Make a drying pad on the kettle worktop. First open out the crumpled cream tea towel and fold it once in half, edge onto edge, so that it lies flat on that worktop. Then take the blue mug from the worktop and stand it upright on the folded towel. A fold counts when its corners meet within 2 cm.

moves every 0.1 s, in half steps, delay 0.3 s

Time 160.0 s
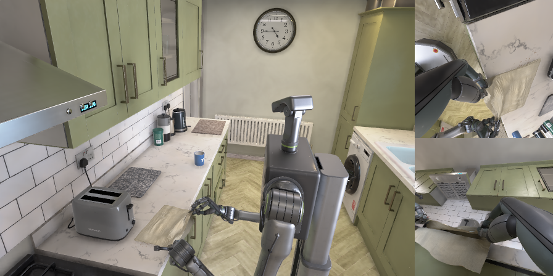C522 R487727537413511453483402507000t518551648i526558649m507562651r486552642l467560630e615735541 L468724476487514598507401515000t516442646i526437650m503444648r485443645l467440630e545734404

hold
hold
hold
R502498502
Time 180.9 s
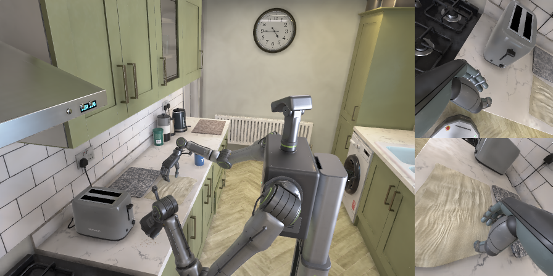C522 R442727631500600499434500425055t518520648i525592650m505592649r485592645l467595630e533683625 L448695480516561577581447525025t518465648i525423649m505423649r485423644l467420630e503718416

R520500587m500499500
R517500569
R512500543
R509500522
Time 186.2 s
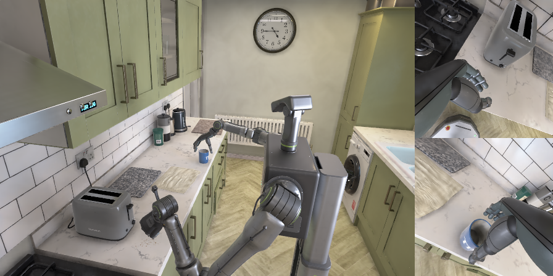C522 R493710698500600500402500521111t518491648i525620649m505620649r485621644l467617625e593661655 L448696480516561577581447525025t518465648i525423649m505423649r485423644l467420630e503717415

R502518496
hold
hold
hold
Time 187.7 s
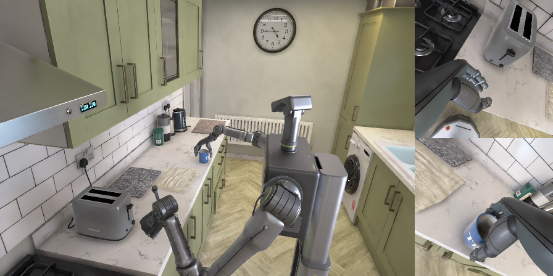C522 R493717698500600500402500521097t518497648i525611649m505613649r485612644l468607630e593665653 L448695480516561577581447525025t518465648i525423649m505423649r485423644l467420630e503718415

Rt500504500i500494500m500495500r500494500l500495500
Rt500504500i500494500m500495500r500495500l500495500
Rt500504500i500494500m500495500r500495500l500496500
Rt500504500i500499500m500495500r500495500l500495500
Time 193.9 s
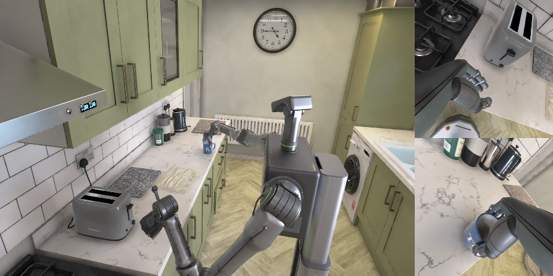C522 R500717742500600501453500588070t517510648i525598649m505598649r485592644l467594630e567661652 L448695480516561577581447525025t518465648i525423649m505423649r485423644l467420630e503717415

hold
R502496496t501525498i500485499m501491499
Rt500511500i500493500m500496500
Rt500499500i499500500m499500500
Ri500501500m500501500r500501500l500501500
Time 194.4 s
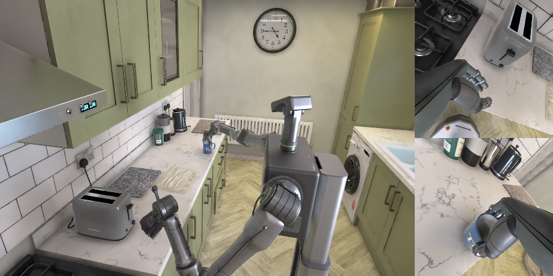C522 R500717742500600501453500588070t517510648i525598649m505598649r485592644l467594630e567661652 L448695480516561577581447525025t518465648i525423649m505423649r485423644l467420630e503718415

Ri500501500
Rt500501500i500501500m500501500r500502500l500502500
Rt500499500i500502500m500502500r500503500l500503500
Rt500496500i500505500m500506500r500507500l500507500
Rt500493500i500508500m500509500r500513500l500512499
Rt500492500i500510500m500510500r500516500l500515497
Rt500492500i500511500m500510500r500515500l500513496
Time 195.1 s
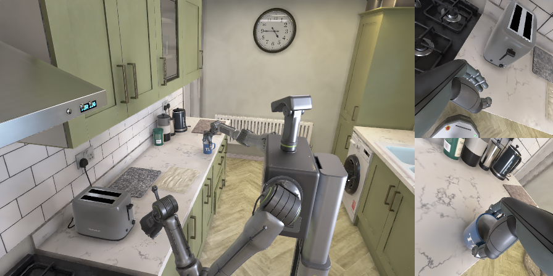C522 R500717742500600501453500588076t517507648i525600649m504600649r485594644l467596630e567661652 L448695480516561577581447525025t518465648i525423649m505423649r485423644l467420630e503718415

Rm500508500r500510500
hold
hold
hold
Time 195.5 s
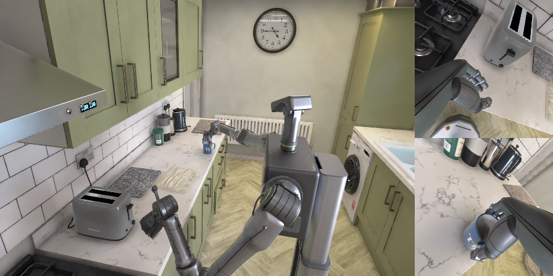C522 R500717742500600500453500588097t517498648i525612649m504612649r485612645l467614627e567661652 L448695480516561577581447525025t518465648i525423649m505423649r485423644l467420630e503718415

hold
R502480496
R502460496
R504432496
R504412494
R502400492
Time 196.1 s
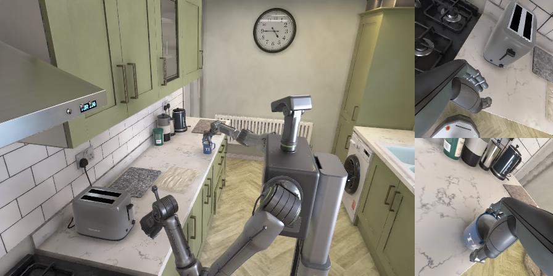C522 R500717742500600500453500588103t517495648i525616649m504616649r485617645l467616626e567661652 L448695480516561577581447525025t518465648i525423649m505423649r485423644l467420630e503718415

R497400484
R480426453500494500500
R464462418498488500500
R453494390498482500500
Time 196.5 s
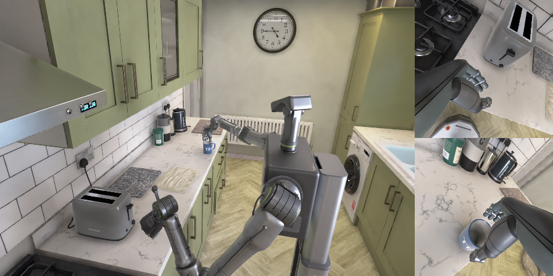C522 R500705741500600501453500588103t517495648i525616649m504616649r485617645l467616626e569656654 L448695480516561577581447525025t518465648i525423649m505423649r485423644l467420630e503718415

R447512378498482500500
R444520373498482500500
R442522371498482502500
R442522373498480502500
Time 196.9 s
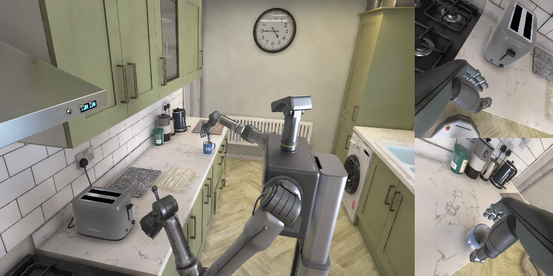C522 R494697729501600501448499585103t517495648i525616649m504616649r485617645l467617626e576657655 L448695480516561577581447525025t518465648i525423649m505423649r485423644l467420630e503718415

R444522371498480500500
R444522373498480500500
R442524373498482500500
R442522373498482500500
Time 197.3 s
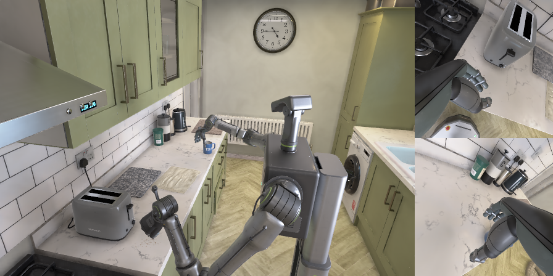C522 R485700711500600501440499580103t517495648i525616649m504616649r485617645l467617626e578663653 L448695480516561577581447525025t518465648i525423649m505423649r485423644l467420630e503717415

R442522373498482500500
R442520373498482500500
R444522373498482500500
R444522373498482500500
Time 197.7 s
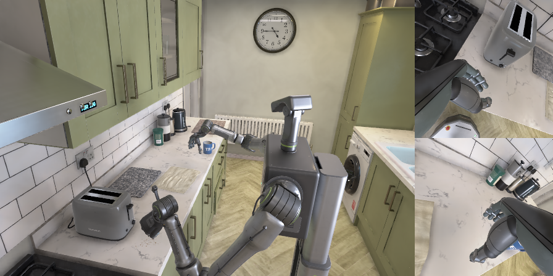C522 R474705689500600501431500573103t517495648i525616649m504616649r485617645l467617626e573674648 L448695480516561577581447525025t518465648i525423649m505423649r485423644l467420630e503718415

R445524377498482502500
R453534394498484502500
R464546414500488500500
R477554439500492500500
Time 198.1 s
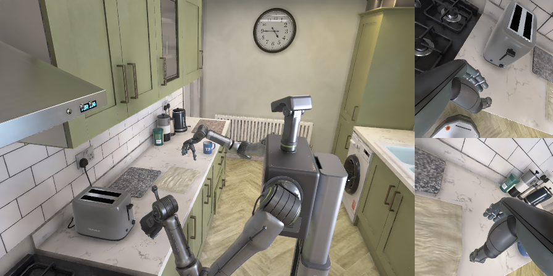C522 R466708671500600500425500566103t517495648i525616649m504616649r485617645l467617626e567682643 L448695480516561577581447525025t518465648i525423649m505423649r485423644l467420630e503718415

R488558455
R493558470
R497554478
R499542484
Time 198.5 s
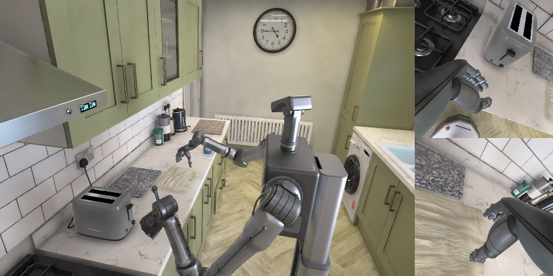C522 R458716655500600500420500560103t517495648i525616649m504616649r485617645l467617626e560694632 L448695480516561577581447525025t518465648i525423649m505423649r485423644l467420630e503718416

R499532486
R500518490
hold
hold
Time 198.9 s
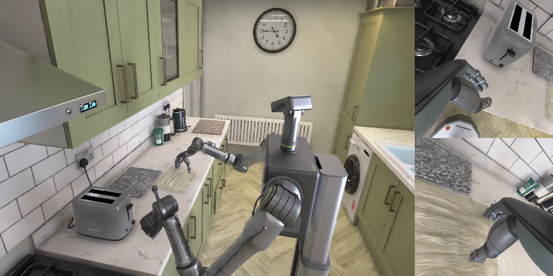C522 R458725652500600500420500560103t517495648i525616649m504616649r485617645l467617626e560698629 L448695480516561577581447525025t518465648i525423649m505423649r485423644l467420630e503718416

hold
Rm501499500
R502500498500500502500
R504500506
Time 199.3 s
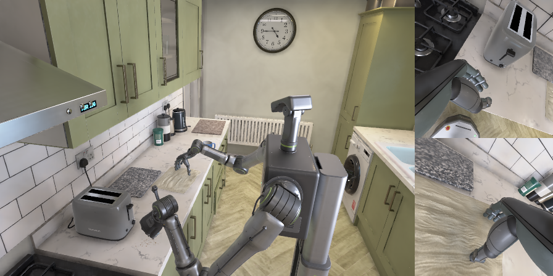C522 R457727651500600500420500560104t517495648i525616649m504617649r485617645l467617626e560700627 L448695480516561577581447525025t518465648i525423649m505423649r485423644l467420630e503718416

R507500520500498500500
R512500541500496498500
R519500565500494498500
R524500581500492500500
R526500591500492502500
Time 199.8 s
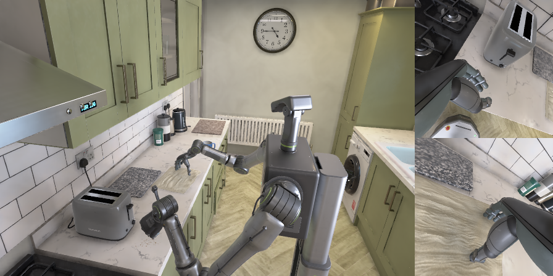C522 R458727653499600500420499559103t517495648i525616649m506616649r485617645l467617626e562699629 L448695480516561577581447525025t518465648i525423649m505423649r485423644l467420630e503718416

R526500593500492502500m499501500
R524500595
R524500595
R522500595m499501500
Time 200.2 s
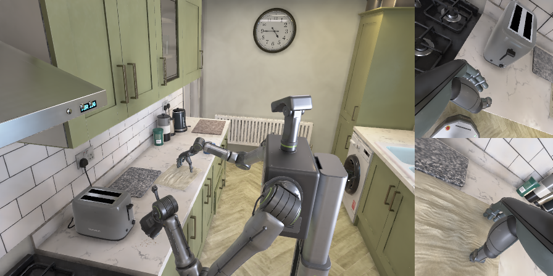C522 R461727665499600500417499556103t517495648i525616649m506616649r485617645l467617626e566692636 L448695480516561577581447525025t518465648i525423649m505423649r485423644l467420630e503718416

R522500595500500500500
R522500595
R522500595t501500501m499500501
R522498595
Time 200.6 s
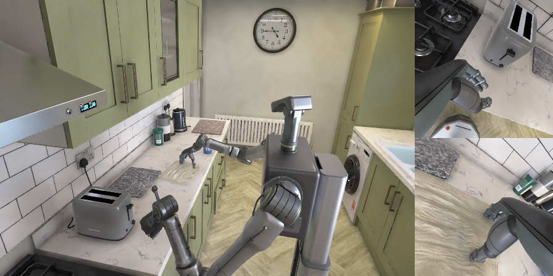C522 R464727679498600500416499554103t518495648i525616649m505616649r485617645l467617626e568687640 L448695480516561577581447525025t518465648i525423649m505423649r485423644l467420630e503718416

R522500595502500500500t500501500
R522500595
R522500591t499503500i500498500m500499500r500497500l500498501
R520500585500500500500t500509502i500494501m500496500r500493500l500496502
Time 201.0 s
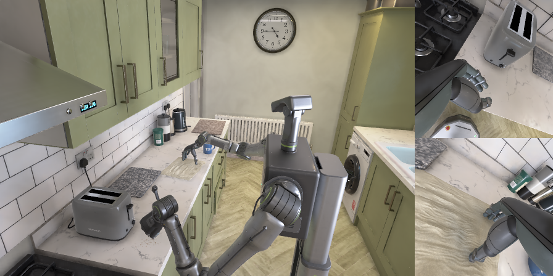C522 R467727695498600500416499554104t519494648i525616649m505616649r485617645l467617626e566681643 L448695480516561577581447525025t518465648i525423649m505423649r485423644l467420630e503718416

R519500573t500510502i500494501m500496500r500493500l500495502
R515500559t499505501i500497500
R512500541502500500500t499500500r500498500
Rt499498499i500501499l500499500
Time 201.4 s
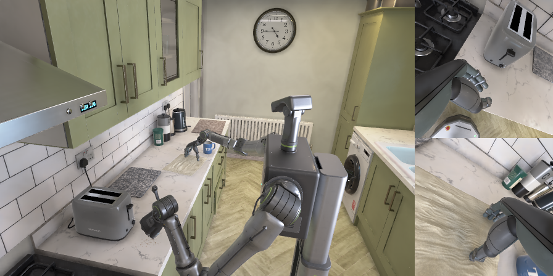C522 R470727710498600500415499553099t519497649i525613650m505615649r485614645l467614627e561674645 L448695480516561577581447525025t518465648i525423649m505423649r485423644l467420630e503718416

Rr500499500
Rt499499499i500501500r500499500l500499501
Rr500498500l500499501
Rm500499500r500498500
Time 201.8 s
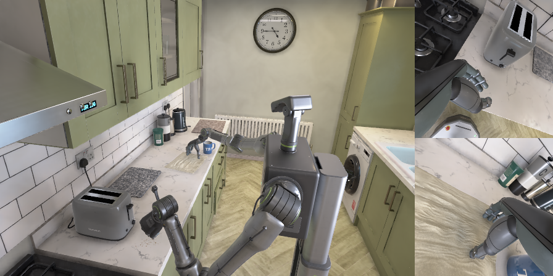C522 R472727718499600500415499553093t519500649i525610649m505612649r485609645l467611628e554668645 L448695480516561577581447525025t518465648i525423649m505423649r485423644l467420630e503718415

R502500498i500499500r500498500
R504500504l500499500
R504500510502500502500
R505500518
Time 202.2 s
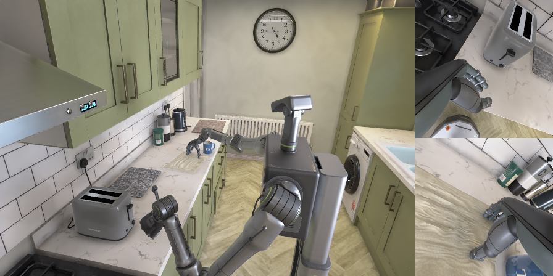C522 R472727718499600500415499553095t519499648i525611649m505612649r485607645l467609629e555668645 L448695480516561577581447525025t518465648i525423649m505423649r485423644l467420630e503718415

R505500524504500502500t498501500r500499500
R505500526504500502500
R505500520
R503500512504498502500
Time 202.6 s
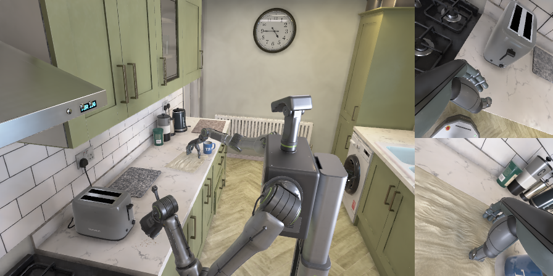C522 R472727720498600501415498553095t520498648i525610649m505611649r485606645l467608629e553667645 L448695480516561577581447525025t518465648i525423649m505423649r485423644l467420630e503718415

R504500504
hold
R504500496502500502500t498499500i500505500m500504500r500511500l500508497
Rt498498500i500506500m500505500l500509497
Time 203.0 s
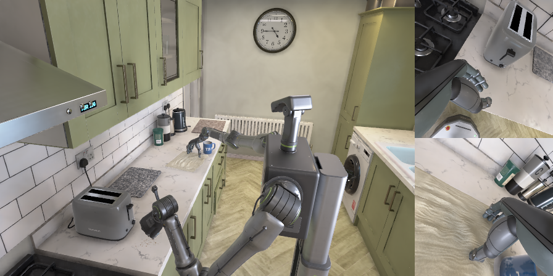C522 R473727724497600501415497553096t520497648i525610649m505611649r485606645l467608629e547661645 L448695480516561577581447525025t518465648i525423649m505423649r485423644l467420630e503718415

Rt498498500
Rt498498500
R502500494t498498500
R502490492
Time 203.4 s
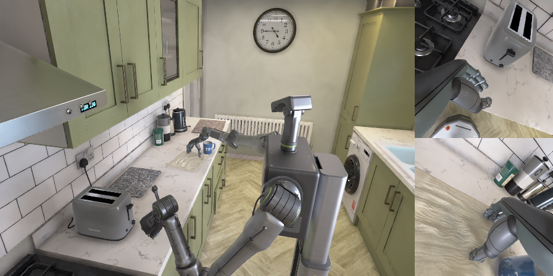C522 R473727725497600502415496553102t519496648i525616649m505615649r485616645l467616626e547661645 L448695480516561577581447525025t518465648i525423649m505423649r485423644l467420630e503718415

R502474490t498498500i500501500m500502500r500502500l500503499
R504448490t499495499i500503500m500504500r500504500l500504498
R509422488500504502500t500497500i500503500
R517400489498514500500t501499500l500502499
R527388489496526498500
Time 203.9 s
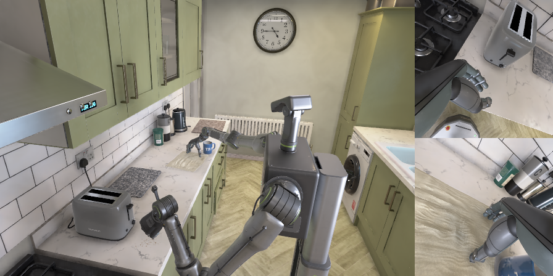C522 R472725725497600502415496553107t517493648i525617649m505617649r485618645l467617626e551663646 L448696480516561577581447525025t518465648i525423649m505423649r485423644l467420630e502718415

R542390502496536496500
R557400517496542496500
R574426537496544498500
R586450556498542500500
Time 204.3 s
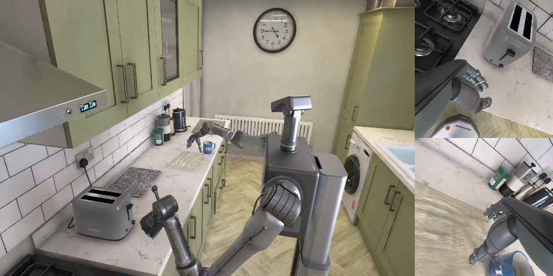C522 R475710724498600502420497560111t517491648i525620649m505620649r485620645l467620624e560661650 L448695480516561577581447525025t518465648i525423649m505423649r485423644l467420630e503717415

R589472564498540500500
R585480564500536500500
R574486553500530500500
R558490541500522500500
